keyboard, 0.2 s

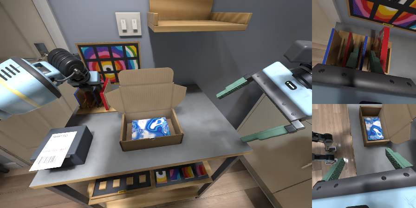R 193 197 198, -62 77 14, -17 -31 94, 110. L -300 295 480, -8 80 60, 99 0 13, 30. Base. Camera 1194, 0 64 77, 100 0 0

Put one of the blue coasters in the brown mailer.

L> a2 f13 w9
